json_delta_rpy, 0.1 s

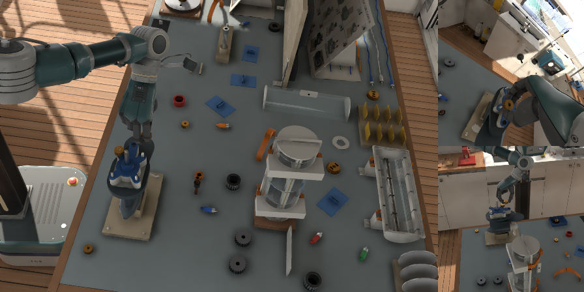R 513 -323 297, 0 -1 -100, -20 -98 1, 17, tips 14 30 124, 24 62 125, 6 62 125, -10 43 56, -22 42 51. Camera 596 -1042 1163, 9 62 -78, 100 -3 9

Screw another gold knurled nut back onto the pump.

{"arm": {"position": {"x": -5.0, "y": -20.3, "z": 5.6}, "grip": 0.02}}
